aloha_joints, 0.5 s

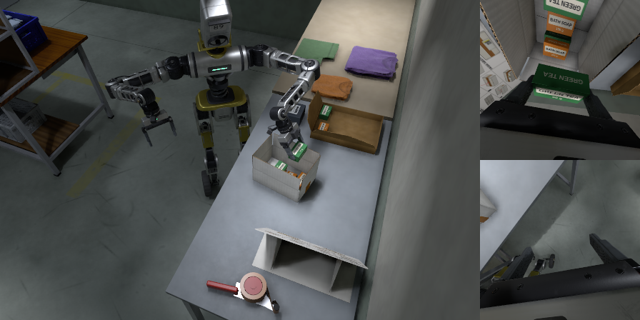R joints 67 78 -48 121 89 -90 21, 407 -321 307, 32 11 -94, 34 -94 0, 110. L joints 101 42 -107 94 65 -84 -80, 556 282 235, 37 38 -85, -71 70 0, 87. Torso joints 472. Base. Camera 1503 -121 1411, -63 9 -77, 19 98 -4
[1.756, 0.733, -1.875, 1.639, 1.138, -1.465, -1.393, 0.80, 1.171, 1.367, -0.845, 2.109, 1.545, -1.575, 0.363, 1.00, 0.472, 0.000, 0.000, 0.000]

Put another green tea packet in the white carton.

[1.752, 0.657, -1.869, 1.594, 1.154, -1.473, -1.377, 0.71, 1.174, 1.367, -0.843, 2.108, 1.549, -1.578, 0.362, 1.00, 0.471, 0.000, 0.000, 0.000]
